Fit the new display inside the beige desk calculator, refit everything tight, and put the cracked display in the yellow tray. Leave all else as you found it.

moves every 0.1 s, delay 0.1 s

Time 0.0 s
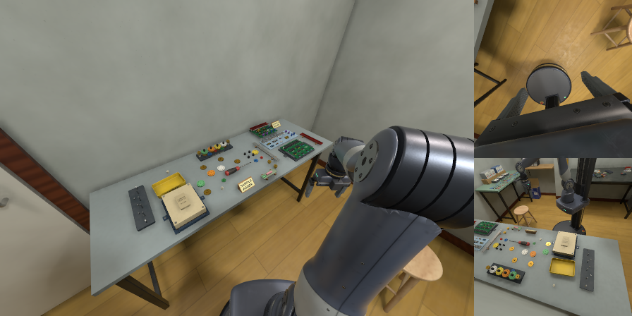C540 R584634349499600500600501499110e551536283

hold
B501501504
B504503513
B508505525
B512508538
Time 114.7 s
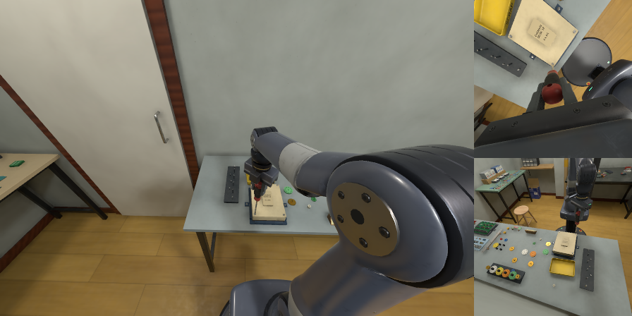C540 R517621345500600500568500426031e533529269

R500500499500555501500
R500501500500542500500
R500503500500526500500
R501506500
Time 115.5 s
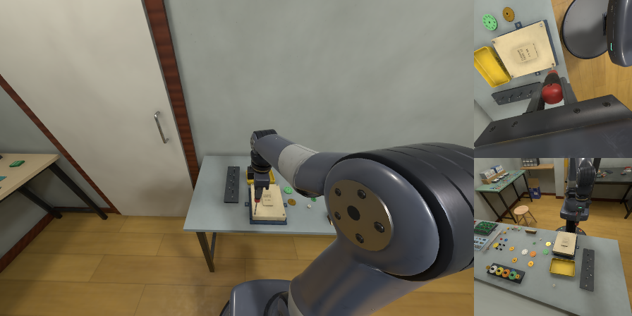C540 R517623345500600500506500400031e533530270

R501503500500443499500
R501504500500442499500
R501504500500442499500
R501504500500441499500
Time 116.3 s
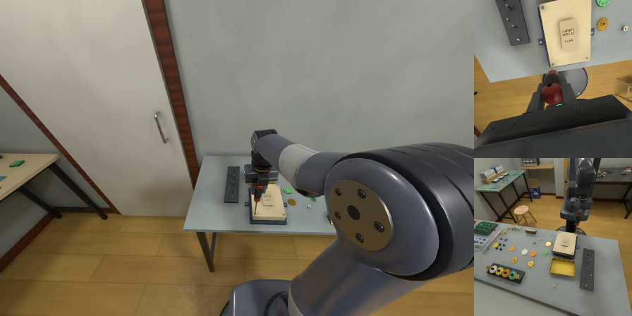C540 R517623345500600500598500519031e533530270

R500504500500442499500
R500504500500442499500
R501504500500442500500
R501504500500442500500
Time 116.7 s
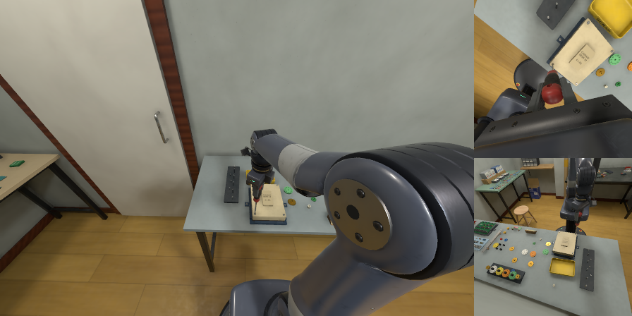C540 R517623345500600500549500587031e533530270

R500504500500442499500
R500504500500442499500
R500504500500443499500
R500504500500442500500
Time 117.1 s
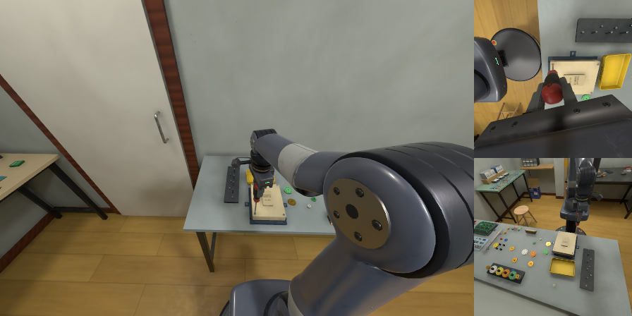C540 R517623345500600500465500594031e533530270

R500504499500442500500
R500504499500442500500
R500504499500446500500
R501504500500466500500
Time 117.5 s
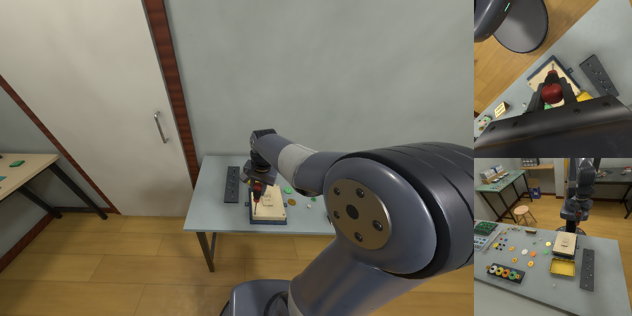C540 R517623345500600500406500534031e533530270

R501504500500487500500
hold
hold
R501498500500504500500
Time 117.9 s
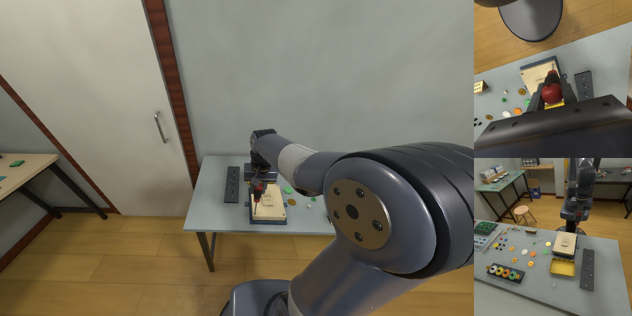C540 R517623345500600500400500505031e533530270

R501493500500511500500
R501492500501518500500
R500496499500526500500
R500499499500540501500
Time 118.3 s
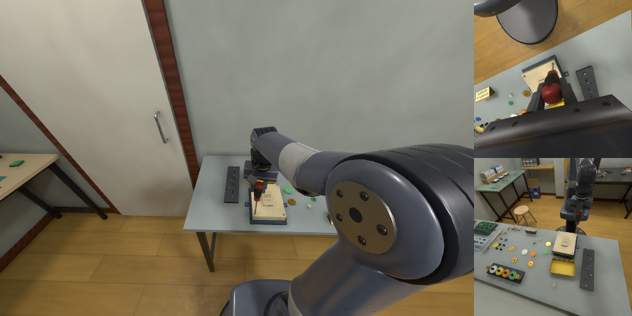C540 R517621345500600500402500520031e533529269

R501500500500551501500
R501499500500555500500
R501499500500556500500
R501500500500558501500
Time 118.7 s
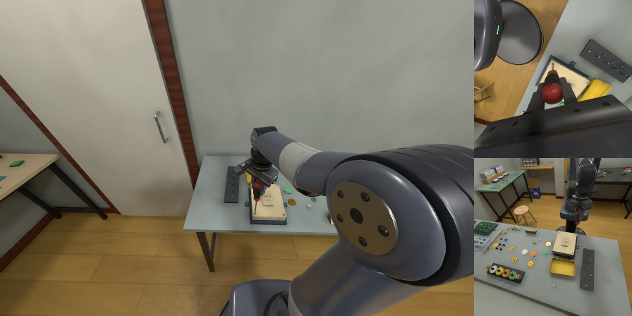C540 R517620345500600500439500579031e533530269

R501500499500558501500
R501499499500557500500
R501499499500557500500
R501500500500557501500
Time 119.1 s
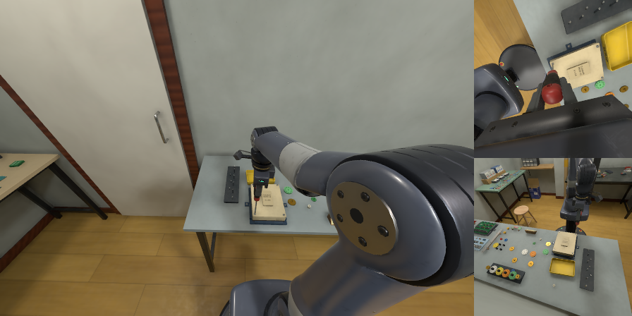C540 R517620345500600500522500597031e533529269

R501500500500557501500
R500500499500557500500
R500499499500557500500
R500499499500557501500
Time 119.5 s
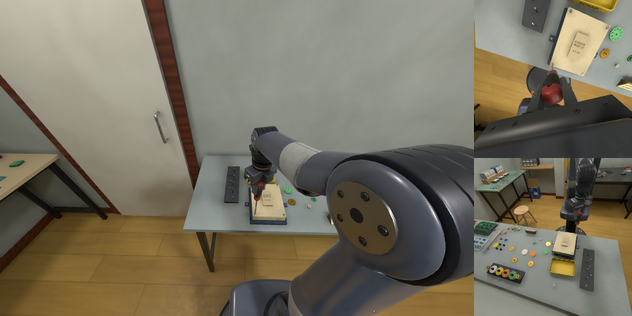C540 R517621345500600500589500546031e533529269

R501499499501557501500
R501500499500558500500
R500500499500558501500
R500500500500557501500
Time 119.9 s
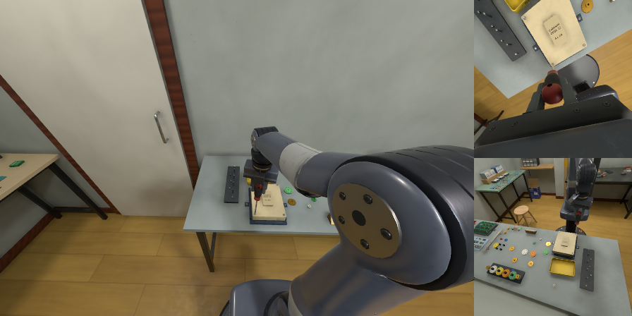C540 R517620345500600500592500461031e533529269

R501499500500558500500
R500499500500557500500
R500500499501554501500
R500501499501541501500
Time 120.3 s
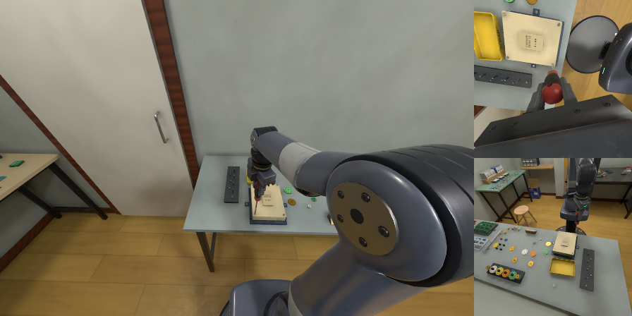C540 R517620345500600500530500405031e533529269

R501503500500526500500
R501506500500510500500
R501508500500495500500
R501505500500473500500
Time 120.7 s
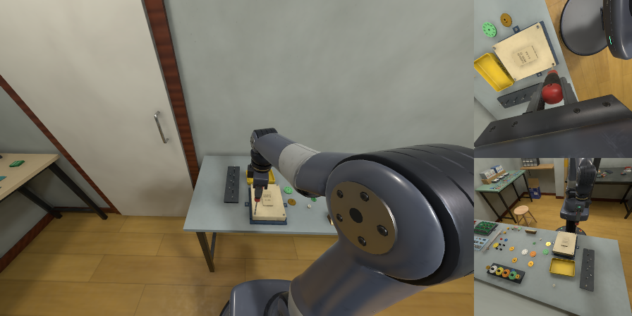C540 R517622345500600500488500401031e533530269

R500504500500453499500
R500504499500444499500
R501504500500442500500
R502504500500442500500
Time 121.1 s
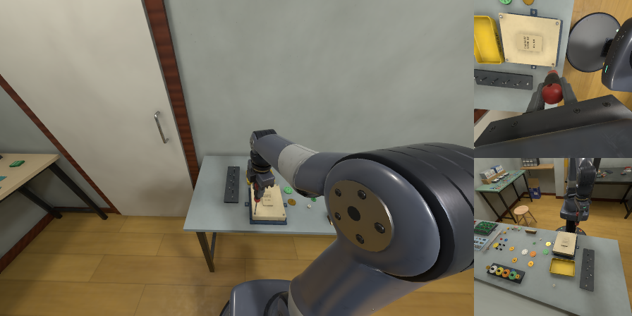C540 R517623345500600500545500411031e533530270

R501504500500443500500
R501504500500442499500
R500504500500441499500
R501504500500442499500
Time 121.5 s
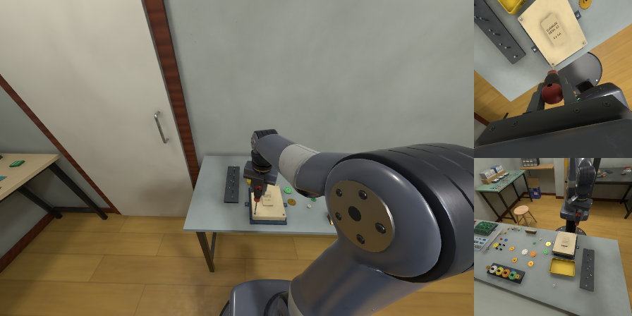C540 R517623345500600500597501477031e533530270

R501504500500442499500
R501504500500443499500
R500504500500443499500
R500504500500442499500
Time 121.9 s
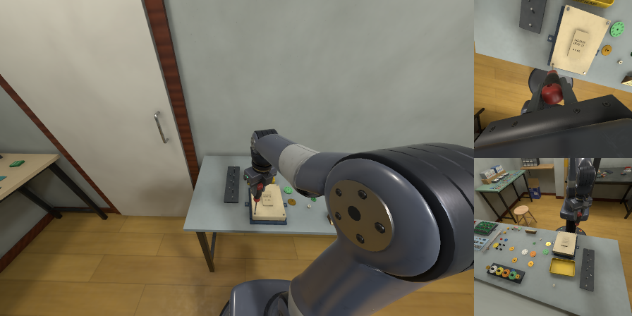C540 R517623345500600500581500559031e533530270

R500504500500442499500
R501504500500442500500
R501504500500442500500
R500504500500442499500
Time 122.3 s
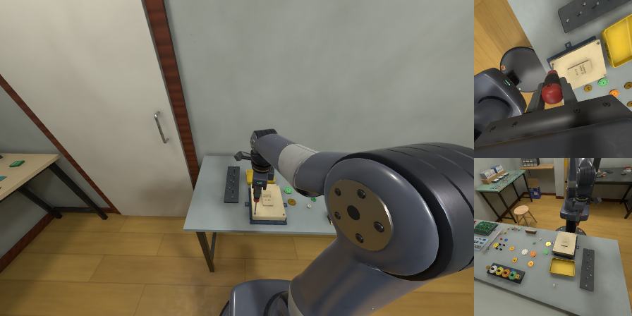C540 R517622345500600500508500600031e533530270

R500504500500442499500
R500504500500442499500
R500504500500442500500
R501504500500442500500
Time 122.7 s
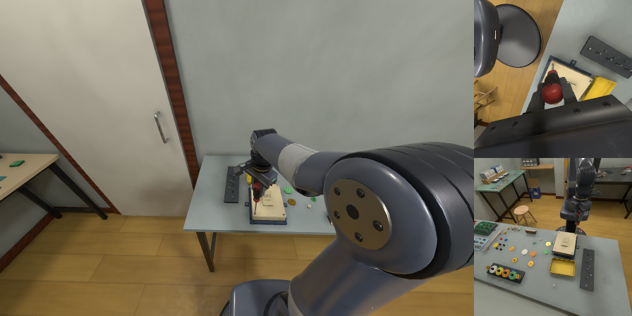C540 R517622345500600500429500571031e533530270

R501504500500446500500
R500504499500466500500
hold
hold
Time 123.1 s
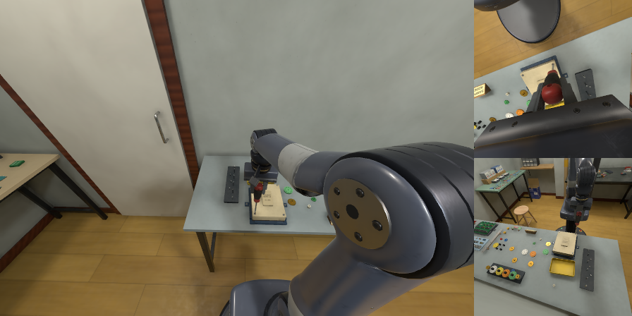C540 R517622345500600500400500507031e533530270

R501504500500499500500
hold
R501503500500500500500
R501498500500505500500
R501493500500511500500
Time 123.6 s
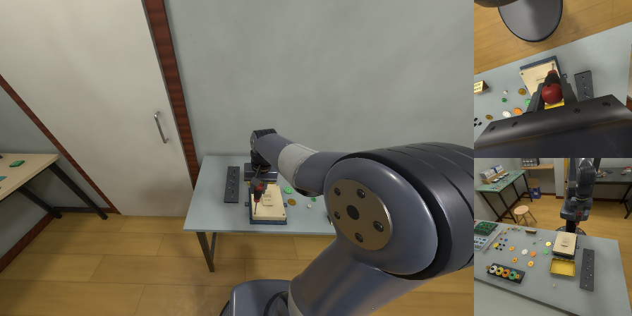C540 R517622345500600500400500506031e533530270

R501492500500518500500
R501496500500526500500
R501499500500539500500
R500499499500551501500
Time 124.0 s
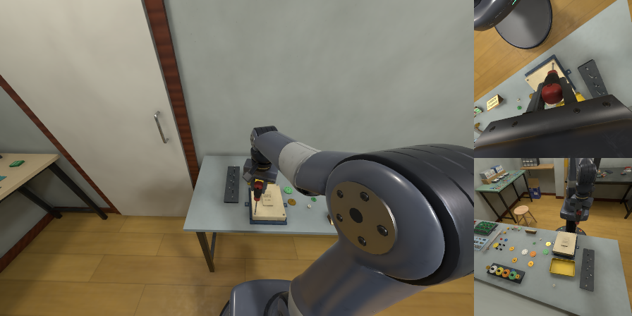C540 R517620345500600500408500539031e533529269

R500499499501556501500
R501500500500557500500
R501500500500557500500
R501500500500557500500
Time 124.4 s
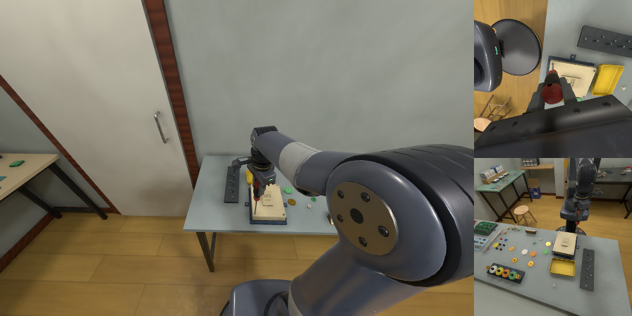C540 R517620345500600500468500595031e533529269

R501499499500557501500
R501499499500557501500
R501500499500557501500
R500500499500557500500
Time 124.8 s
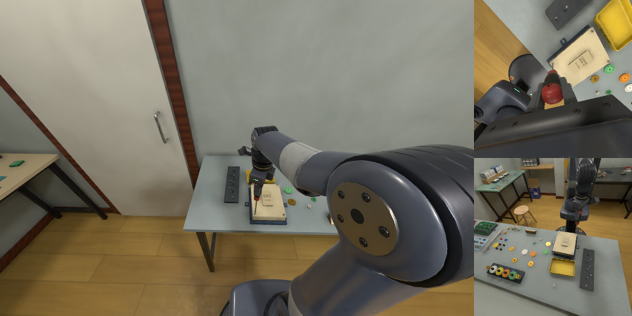C540 R518620345500600500552500586031e533529269

R500499499500557500500
R500499499500558501500
R501500499500558501500
R501500500500557501500
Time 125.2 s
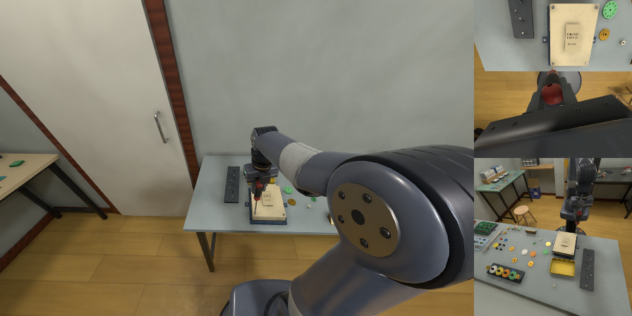C540 R517620345500600500599500515031e533529269

R500500500500557500500
R500499500500558500500
R500499499501558500500
R501499499501557501500
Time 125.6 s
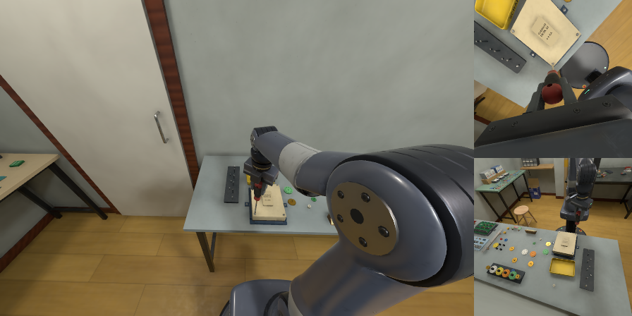C540 R517620345500600500575500434031e533529269

R501500499500557501500
R500500500500555501500
R500501500500541500500
R500503500500525500500
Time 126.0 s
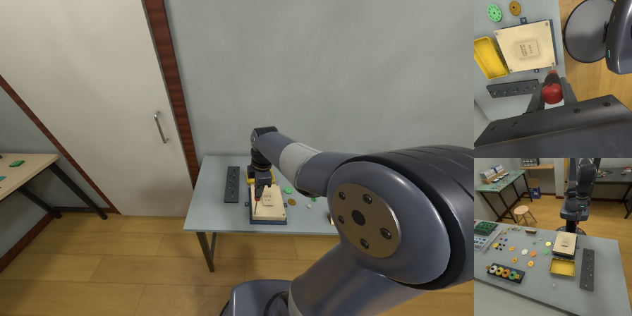C540 R517620345500600500502500400031e533529268

R501506500
R501508499500495500500
R501505499500473500500
R501504500500453500500
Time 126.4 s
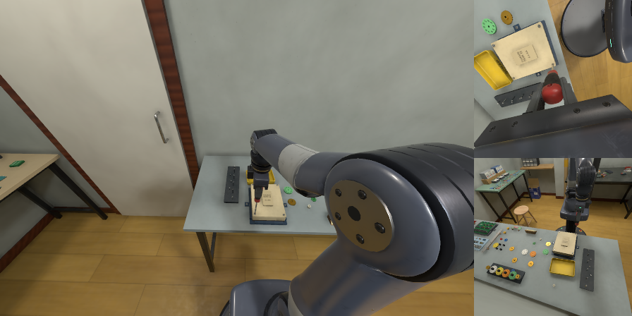C540 R517622345500600500498500400031e533530270

R501504500500444500500
R500504500500443500500
R500504500500442499500
R500504500500442499500
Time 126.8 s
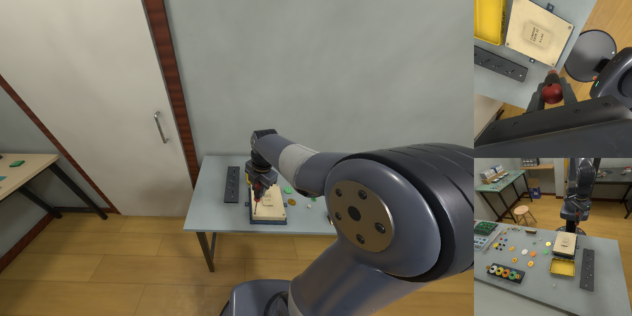C540 R517622345500600500571500430031e533530270

R501504500500442500500
R501504500500443500500
R501504500500442500500
R501504500500442500500
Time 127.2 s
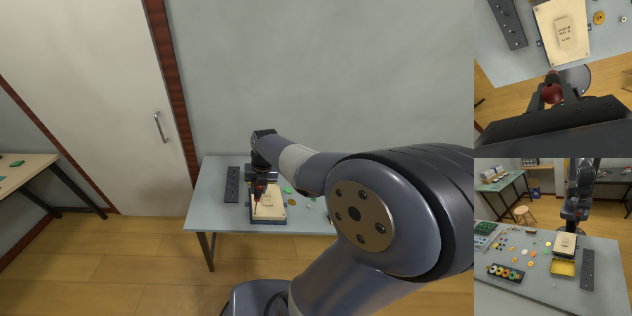C540 R517622345500600500600500508031e533530270

R500504500500441499500
R500504500500442499500
R500504500500442499500
R501504500500442500500
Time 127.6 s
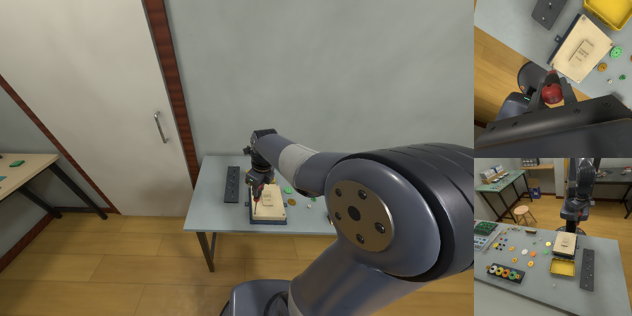C540 R517622345500600500558500581031e533530270

R501504500500442500500
R500504500500443499500
R500504500500442499500
R500504500500441499500
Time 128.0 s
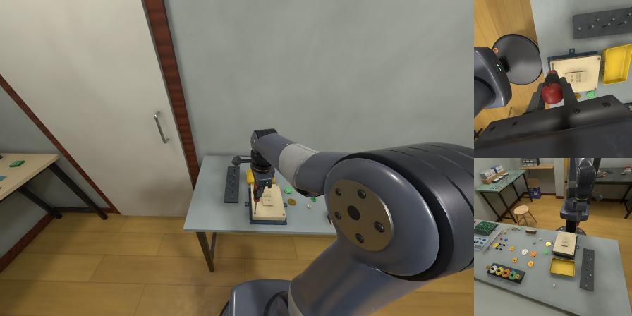C540 R517622345500600500476500597031e533530270

R501504500500442499500
R501504500500442499500
R501504500500442500500
R500504500500446499500
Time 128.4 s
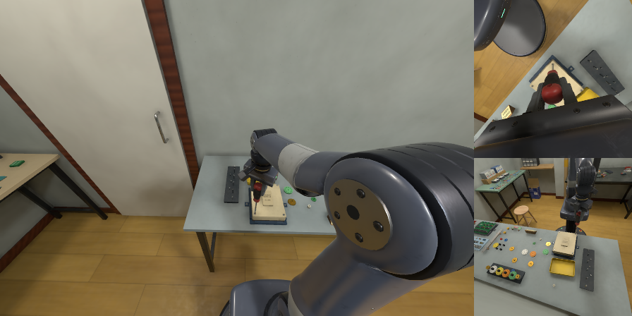C540 R517622345500600500410500544031e533530270

R500504500500467499500
R501504500500487500500
hold
hold
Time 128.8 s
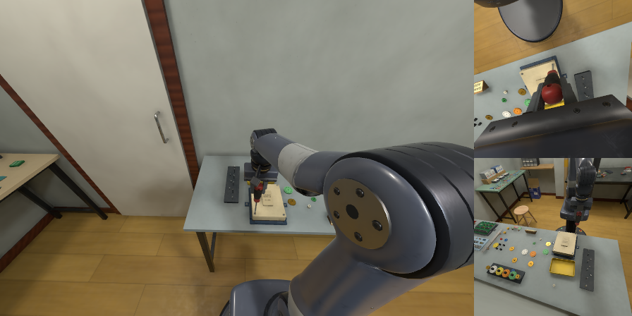C540 R517622345500600500400500505031e533530270

R500498500501505500500
R500493500501511500500
R501492500500518500500
R501496500500526500500
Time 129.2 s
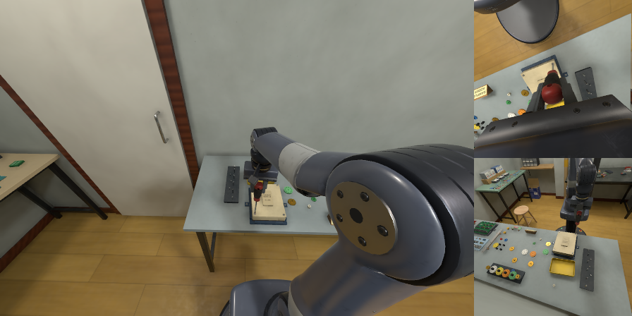C540 R517621345500600500401500516031e533530269

R501499500500539500500
R501499499500551501500
R501499499500557501500
R501500500500557500500
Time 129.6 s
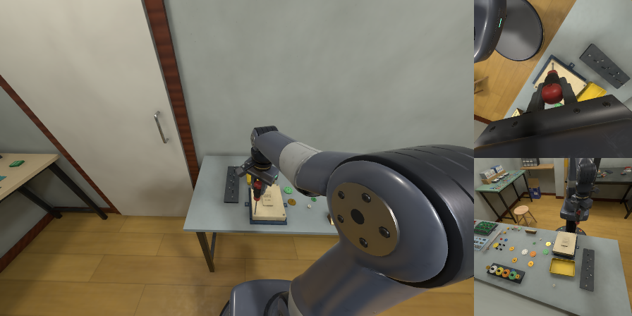C540 R517620345500600500431500573031e533529269

R501500500500556500500
R501499499500557501500
R501499499500558501500
R500500499500557500500
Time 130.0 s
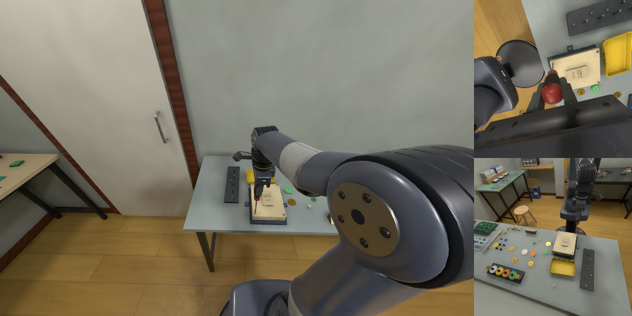C540 R518620345500600500511500599031e533529269

R500500500500557500500
R501500499500557501500
R501499499500557501500
R501499499500557501500
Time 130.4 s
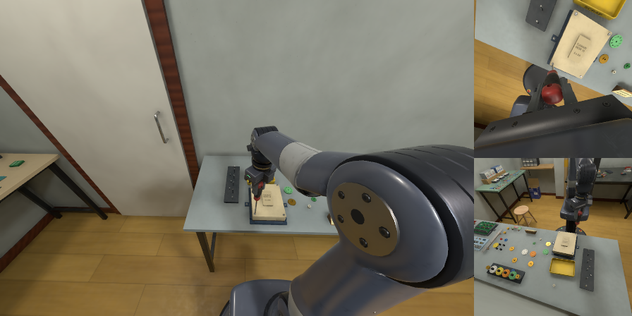C540 R518620345500600500583500555031e533529269

R500500500500557500500
R500500499500557500500
R500499499501557501500
R501499499501557501500
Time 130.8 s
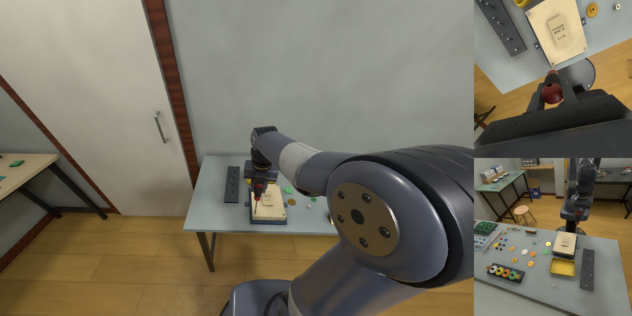C540 R517620345500600500596500472031e533529269

R501500500500558501500
R500500500500558501500
R500499500500557500500
R500499499500554500500
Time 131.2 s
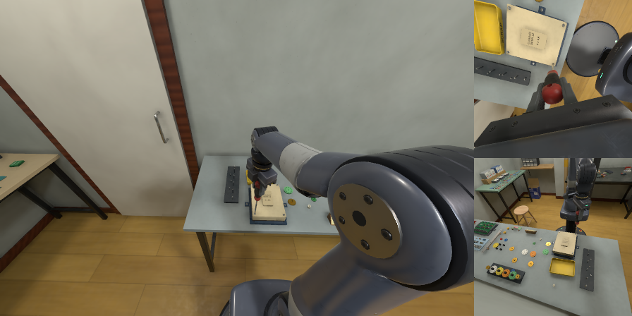C540 R517620345500600500541501409031e533529268

R500501500500542501500
R500504500500525501500
R501507499500510500500
R501507499500495500500
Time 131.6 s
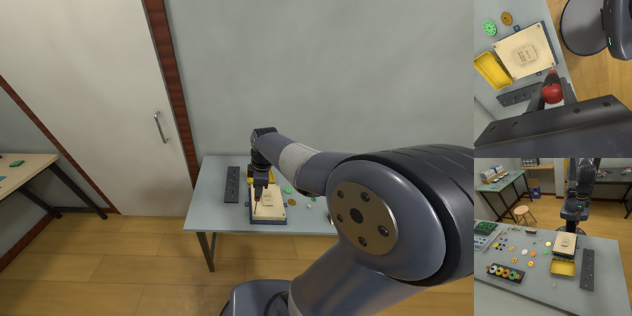C540 R517622345500600500488500401031e533529269

R501504500500473500500
R501503500500453500500
R501504500500444500500
R500504500500443499500
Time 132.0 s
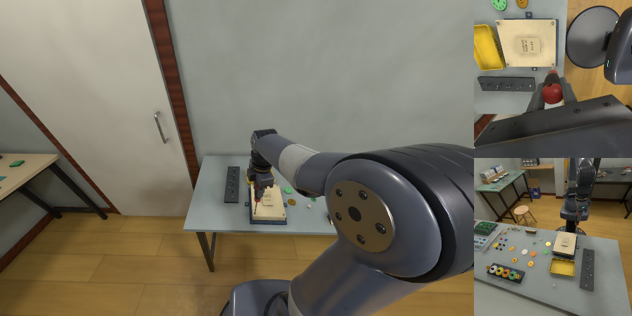C540 R517622345500600500535500406031e533530269

R500504500500442499500
R501504500500442500500
R501504500500442500500
R501504500500442500500
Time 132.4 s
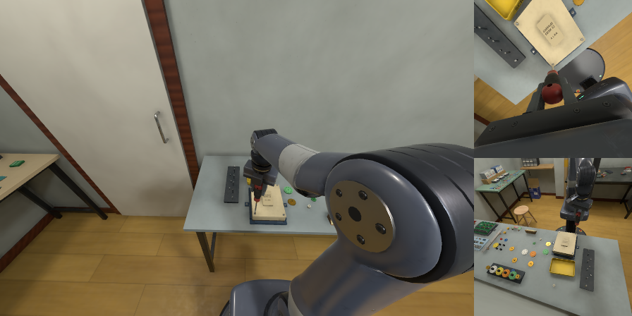C540 R517622345500600500594500466031e533530270

R501504500500441500500
R501504500500442499500
R500504500500443499500
R500504500500442499500
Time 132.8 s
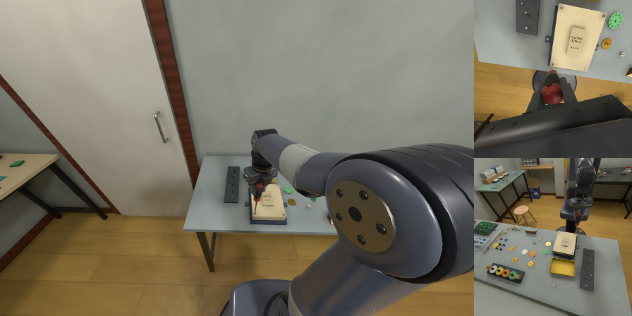C540 R517622345500600501587500550031e533530269

R500504500500442499500
R500504500500442499500
R501504500499442500500
R501504500499442500500
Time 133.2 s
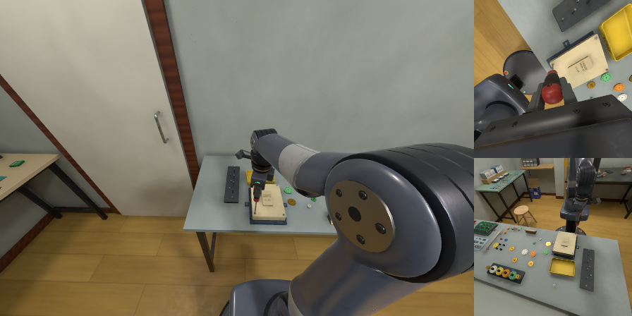C540 R517622345500600500518500598031e533530270

R500504500500442499500
R500504499500442499500
R500504499500442499500
R501504500500442499500
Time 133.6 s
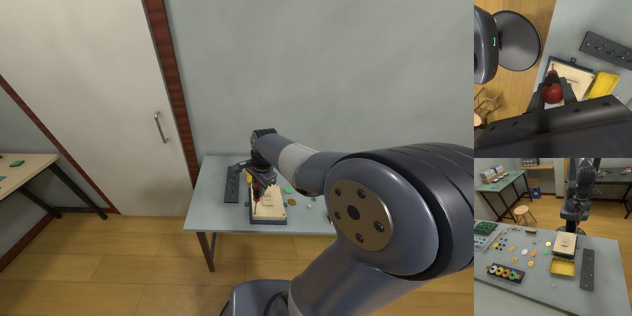C540 R517622345500600500437500578031e533530270

R501504500500442499500
R501504500500447499500
R501504500500466500500
R501504500500487500500
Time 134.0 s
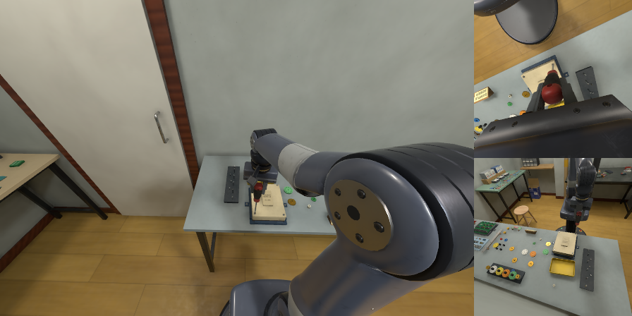C540 R517622345500600500400500510031e533530270

hold
hold
R500502500500504500500
R500500500500509500500
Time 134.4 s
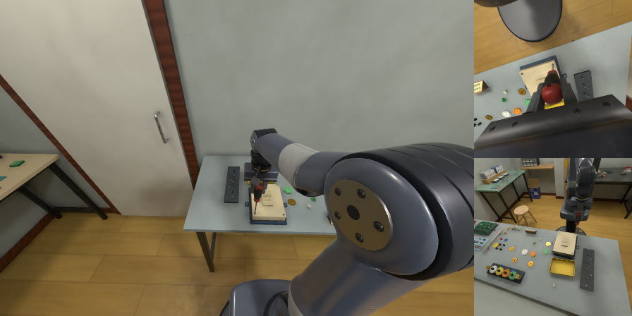C540 R517622345500600500400500506031e533530270

R501498500500508500500
R501494500500506500500
R501490500500515500500
R502488499500527500500
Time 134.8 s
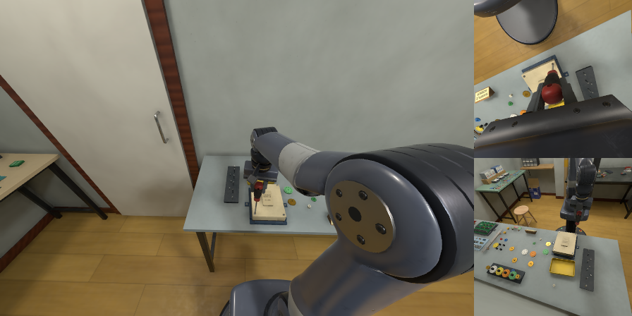C540 R517621345500600500402500519031e533530269

R505488499500539500500
R507491500500548500500
R509494500500553500500
R510496499500554500500
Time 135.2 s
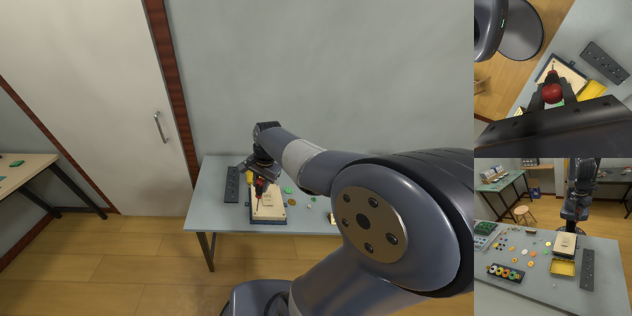C540 R519616345500600500432500573031e533529267

R511497499501554500500
R511499499501553500500
R512500498500553501500
R512500498500553501500
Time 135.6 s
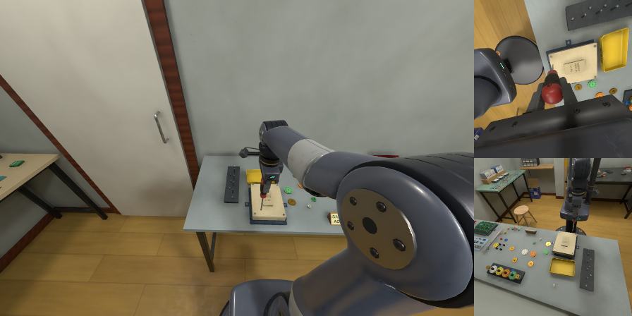C540 R524616345500600500507500600031e534529266

R511500499500554500500
R511501499500554500500
R511501499500553500500
R511500499500553500500
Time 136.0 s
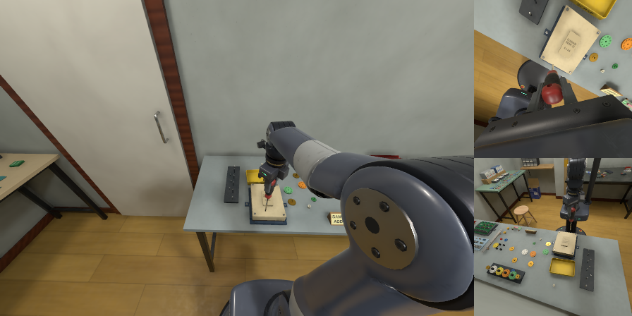C540 R529616344500600500578500563031e535529265

R511501499500553501500
R511501498501553501500
R511500498501553500500
R511500499500553500500
